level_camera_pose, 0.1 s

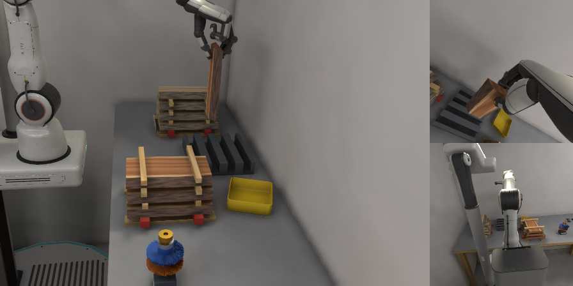R 28 336 1350, 15 99 3, 97 -15 19, 16, tips 21 47 176, 33 85 177, 9 85 177, -14 60 80, -31 59 73. Base. Camera 741, 3 44 90, 100 -8 0
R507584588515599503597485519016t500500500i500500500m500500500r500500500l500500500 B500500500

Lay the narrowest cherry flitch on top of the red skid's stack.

R504584578500600501598500520001t504537485i498483494m499484493r499502499l501500500
